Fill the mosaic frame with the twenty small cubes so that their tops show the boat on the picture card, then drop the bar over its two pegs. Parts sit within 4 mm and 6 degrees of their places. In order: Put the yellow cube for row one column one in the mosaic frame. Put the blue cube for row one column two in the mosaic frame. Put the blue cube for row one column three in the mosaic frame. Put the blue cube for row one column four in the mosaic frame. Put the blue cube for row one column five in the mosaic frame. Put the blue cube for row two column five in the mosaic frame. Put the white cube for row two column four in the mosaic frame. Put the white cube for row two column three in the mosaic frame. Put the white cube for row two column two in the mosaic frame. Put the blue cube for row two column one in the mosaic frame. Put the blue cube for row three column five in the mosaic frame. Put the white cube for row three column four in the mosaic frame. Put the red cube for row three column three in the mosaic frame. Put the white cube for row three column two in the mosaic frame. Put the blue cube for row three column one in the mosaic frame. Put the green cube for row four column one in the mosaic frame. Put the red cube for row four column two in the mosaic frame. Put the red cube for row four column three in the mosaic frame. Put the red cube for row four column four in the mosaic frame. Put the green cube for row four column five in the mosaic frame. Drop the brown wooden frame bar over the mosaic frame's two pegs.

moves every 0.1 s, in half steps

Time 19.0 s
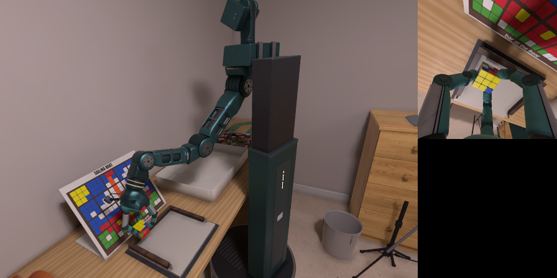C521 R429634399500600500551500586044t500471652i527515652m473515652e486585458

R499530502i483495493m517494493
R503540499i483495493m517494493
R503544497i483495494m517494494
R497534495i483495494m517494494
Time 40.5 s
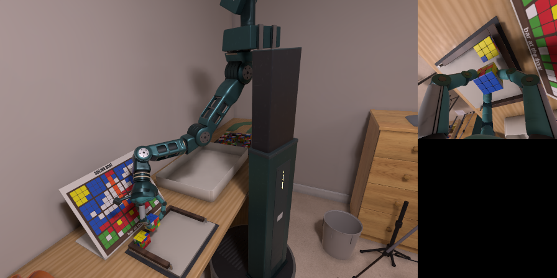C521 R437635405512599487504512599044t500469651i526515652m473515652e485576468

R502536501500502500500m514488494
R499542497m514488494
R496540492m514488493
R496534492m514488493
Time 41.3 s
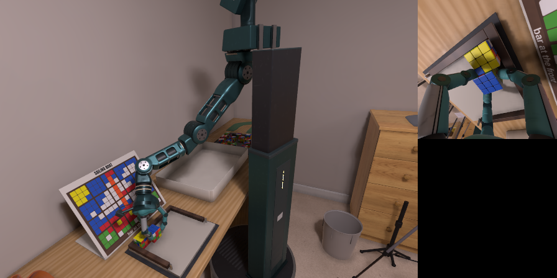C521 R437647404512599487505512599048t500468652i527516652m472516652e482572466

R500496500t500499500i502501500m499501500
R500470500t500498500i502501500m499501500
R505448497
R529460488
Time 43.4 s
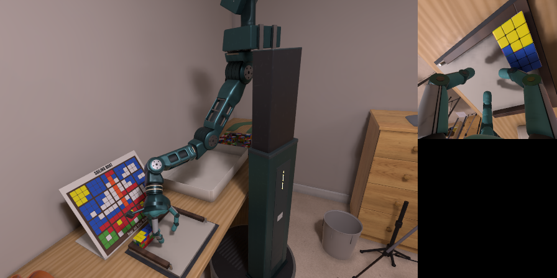C521 R449643399511599487505512599055t500464653i530517653m469518652e492580466

R500462506t500499500i508505501m499500500
R497452530501502498500i503502500
R494454559501504498500i499499499
R495464591503506499500i497498499
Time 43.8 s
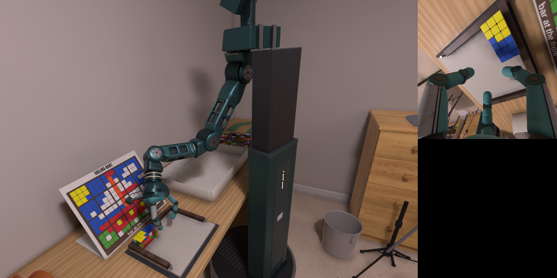C521 R448634408511599487507512599059t500463653i534520653m468518652e494584471

R498476613504508499500
R503490623505508497500
R507498624505508497500
R511500623505510497500
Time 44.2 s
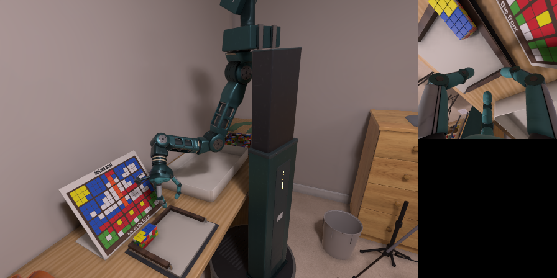C521 R449631434511599489513509599058t500463653i533519653m468518652e501592485

R516500622505512497500
R518500623507512498500
R520502622506512500500
R525502621506514500500
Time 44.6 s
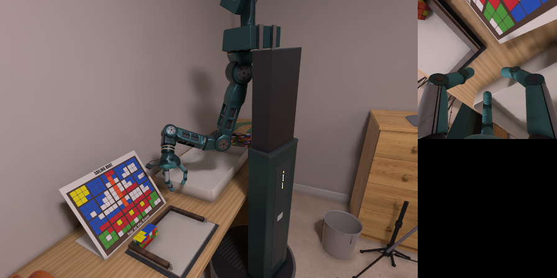C521 R453631461511599491523506597058t500463653i533519653m468518652e510597496

R527502622507516498500
R530500618507518498500
R534500618506520500500
R538502619506524500500
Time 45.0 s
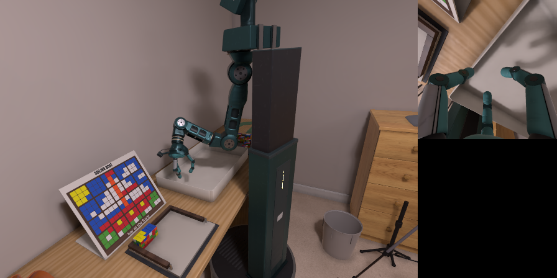C521 R460631487510599493537503593058t500463653i533519653m468518652e520600503

R540502618506528500500
R546502615506532500500
R549502612507534498500
R554502609507538498500
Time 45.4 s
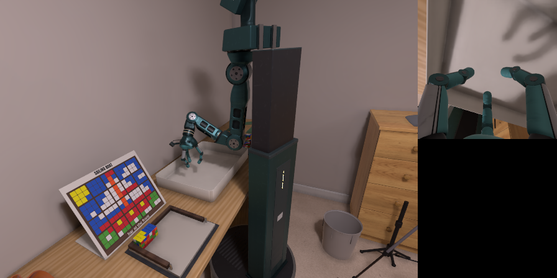C521 R471631512509599494559500581058t500463653i533519653m468518652e530601505

R558502608508544500500
R562502608508548500500
R565500606508552500500
R570502604508554500500
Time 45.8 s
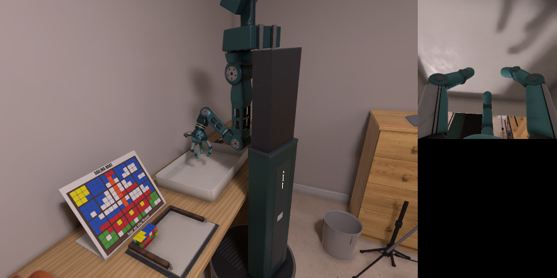C521 R483631532506600496581498558058t500463653i533519653m468518652e536601502

R573502601509556499500
R579502596507556498500
R582500593507554498500
R584500592508552496500
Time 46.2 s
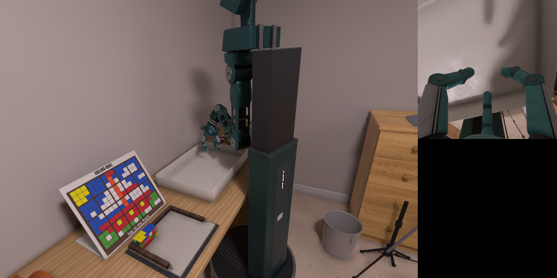C521 R502631555505600498599495515058t500463653i533519653m468518652e536601502

R589500589506550495500
R592502586506546495500
R596502581504540495500
R600502576502536494500
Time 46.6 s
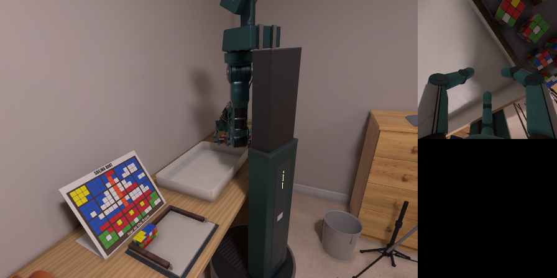C521 R523631572507600498598493483058t500463653i533519653m468518652e535601509

R604506570500532492500
R608512563500526492500
R608518557500524494500
R597524545499520496500
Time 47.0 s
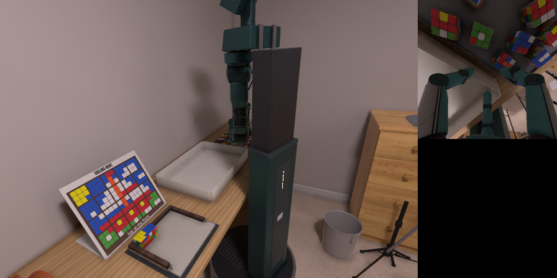C521 R546634584510599495592489463058t500463653i533519653m468518652e539600520

R580528532499514496500
R551530518499508496500
R526530510
R510520503
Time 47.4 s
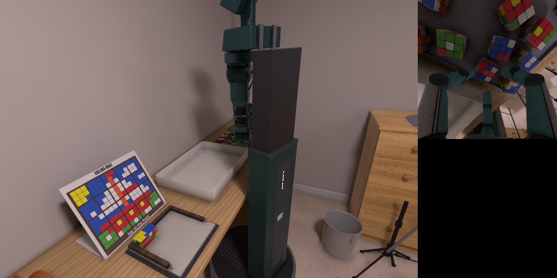C521 R555641588512599494590487459058t500463653i533519653m468518652e543598524

hold
hold
hold
hold
R500516500
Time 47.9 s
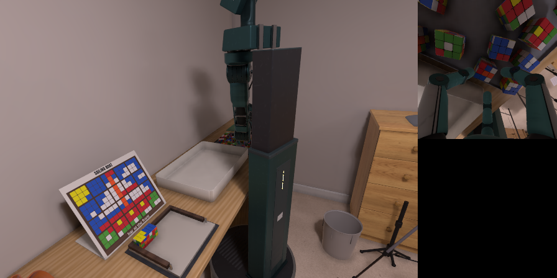C521 R555641588512599494590487459058t500463653i533519653m468518652e543598524

R502532501500502500500
R502536501
R502528501t500504500i497498500m502499500
R500518500t500506500i495497500m504498500
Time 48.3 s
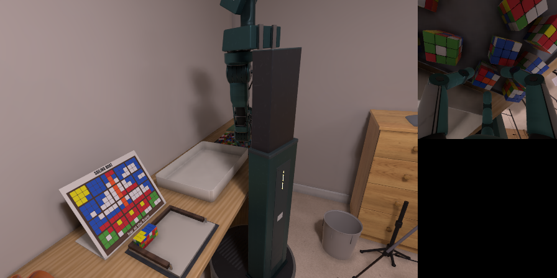C521 R556648588512599494590487458057t500464653i532519653m468518652e542599523

R500510500t500506500
Rt500505500i495497500m504498500
Rm504498500
Rt500504499i496498499m503498499
Rt500508497i490494496m510494497
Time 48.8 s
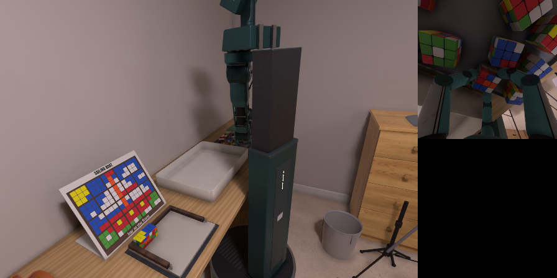C521 R556649588512599494590487458047t500470653i528516653m472516653e542599523

R500496500t500512495i485492493m514492494
R500478500t500511496i487492495
R500454500
R498440499t500511496i485492494m514492494
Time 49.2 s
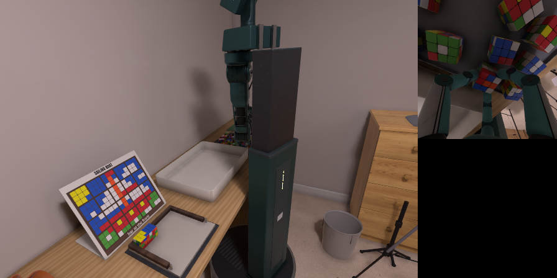C521 R556644588512599494590487458044t500471652i527515652m473516652e543599523

R494432494501500503500m515492494
R474430475511502512500
R451432455518504522500
R425436439526496531500i485491494
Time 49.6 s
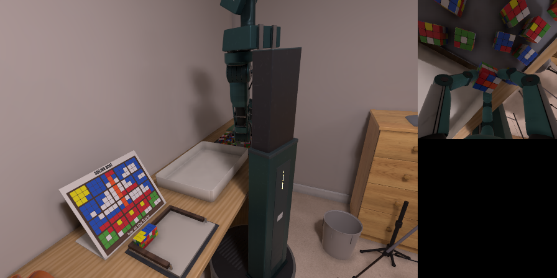C521 R550629583503600502590498456043t500472652i527515652m473516652e542600519

R406442433531484535500
R390462444530464531500
R382484463531446520500
R383496478532436510500
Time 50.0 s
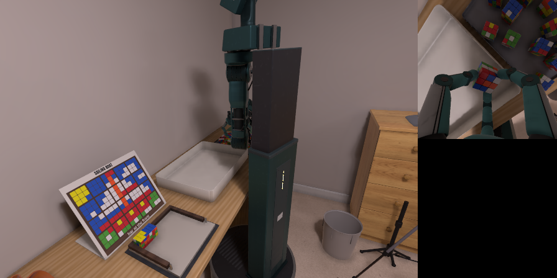C521 R527620572480595522596524483043t500472652i527515652m473516652e535601503

R387500485532432504500
R390498484532430498500
R393498481533430494500
R394500477536430492500
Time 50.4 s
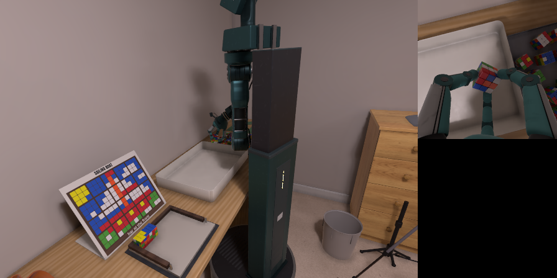C521 R503619569468589531591519537043t500472652i526515652m473516652e535601499

R395500473536432492500
R397500468537432491500
R399500462538432491500
R403500455538434491500
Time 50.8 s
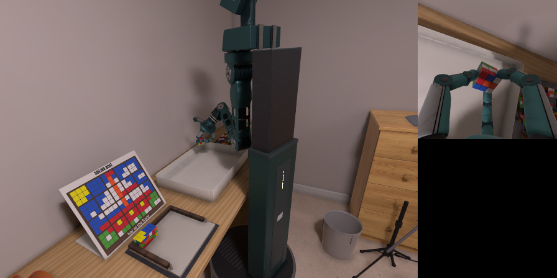C521 R480619562458583537561496579043t500472652i526515652m473516652e536601500

R405500449538434491500
R409500444541434490500
R413500437543436490500
R419500432542436492500
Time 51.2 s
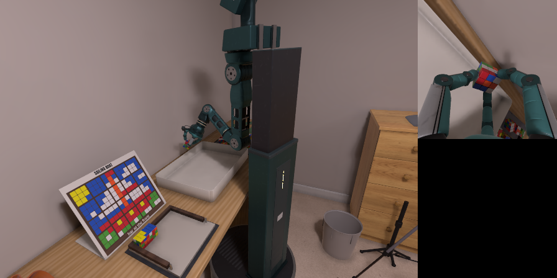C521 R460619550446575538517465592043t500472652i526515652m473516652e535601503

R424498428542436492500
R430498423544438493500
R435500419544440493500
R443500415544440493500
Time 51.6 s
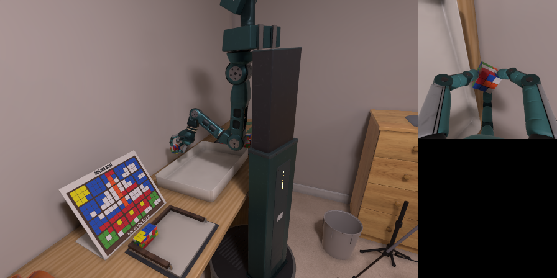C521 R444619534433566534474437573043t500472652i526515652m473516652e531601505

R450498413546440494500
R456498413548442494500
R461498412550444495500
R469498413550444495500
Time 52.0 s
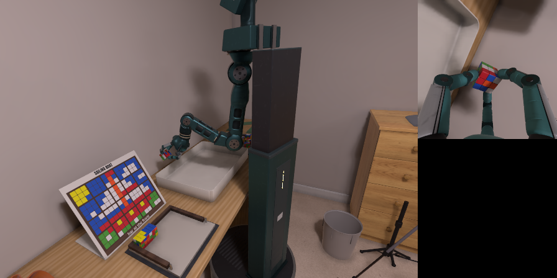C521 R433618514423559525447420528043t500472652i526515652m473516652e527601503

R476498415550444493500
R484498419550444493500
R489498421552446493500
R498500428553448492500
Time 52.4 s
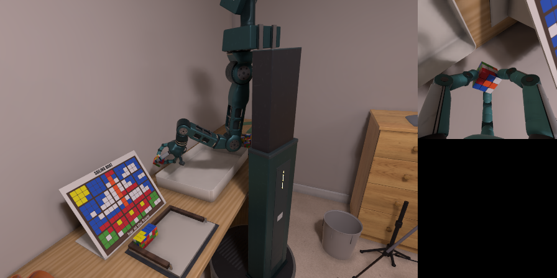C521 R429618496418556514443423472043t500472652i527515652m473516652e523600500

R503500436556448490500
R511498447554450488500
R518498457553450485500
R524500472552450481500
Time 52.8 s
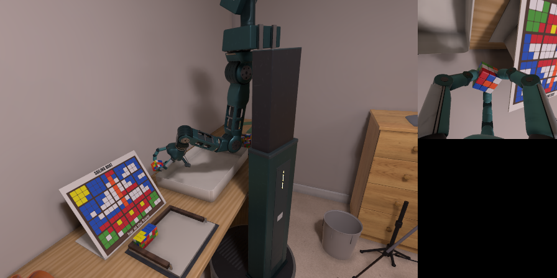C521 R431618483420559506457450425043t500472652i527515652m473516652e523600496

R530502486552450474500
R531504495546450466500
R528506498538450460500
R519506487529448455500i484492494m515492494
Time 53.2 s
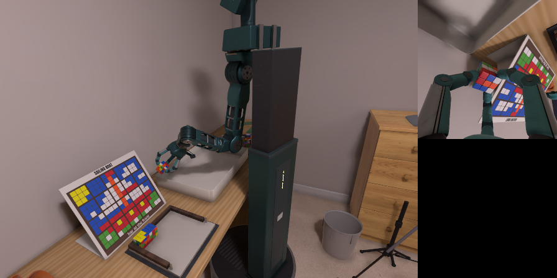C521 R437619481432573502480483404043t500472652i527515652m473516652e523600496

R508506469521446452500i484492494m515492494
R494506439516442455500i484492494m515492494
R485508414513438458500i484492494m515492494
R483508394510436463500i484492494m515492494
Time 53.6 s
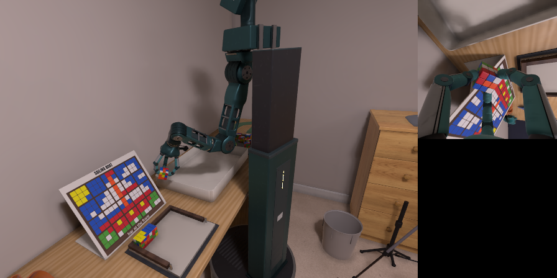C521 R438621469466594491525500403043t500472652i526515652m473516652e512597488

R485506380508438467500i484492494m515492494
R491506376507442473500i484493494m515492494
R498508374505444477500i484493494m515492494
R507516372505446478500i484493494m515492494
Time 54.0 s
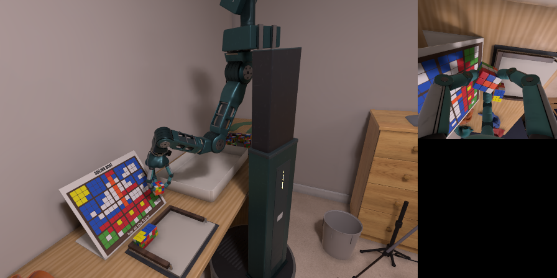C521 R437623442493599488564495424043t500472652i526515652m473516652e500588474

R513522378504452480500i484493494m515492494
R517528394503460484500i484493494m515492494
R518532416502468488500i484493494m516492494
R514536448500480494500i484493494m516492494
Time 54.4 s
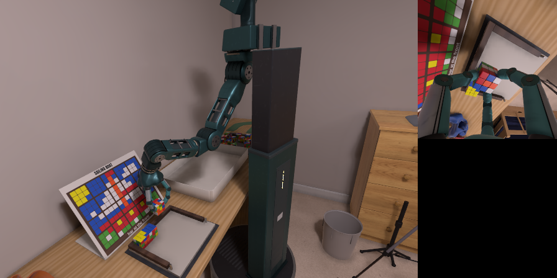C521 R440629419510599492584487447043t500472652i526515652m473516652e495579461

R507534477499490497500i484493494m516493494
R502522494i484493494m516493494
Ri484493494m516493494
R500500500i484493494m516493494
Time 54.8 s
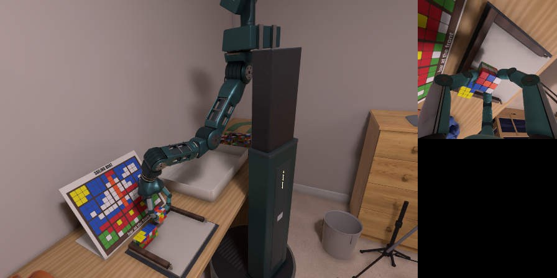C521 R441633415512599492586486451043t500472652i526515652m473516652e495577459

Ri484493494m516493494
Ri484493494m516493494
Ri484493494m516493494
Ri484493494m516493494
Ri484493494m516493494
R500502500i484493494m516493494
R500518500i484493494m516493494
